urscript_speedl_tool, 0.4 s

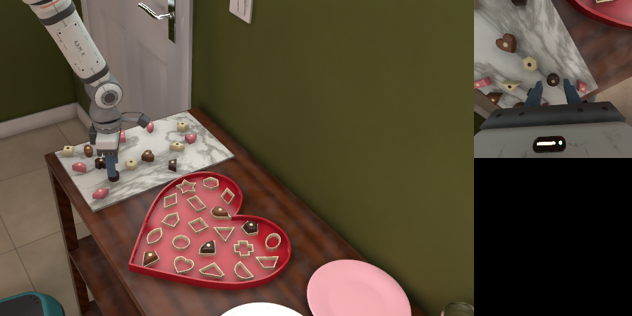R -253 825 962, 1 100 0, 9 0 -100, 42. Base. Camera 1657, 5 63 78, 100 -8 0

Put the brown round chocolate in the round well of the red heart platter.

speedl(in_tool([0.000, 0.000, 0.038, 0.00, 0.00, 0.00]), a=5)
rq_move(158)
set_base([0.000, 0.000, 0.000])
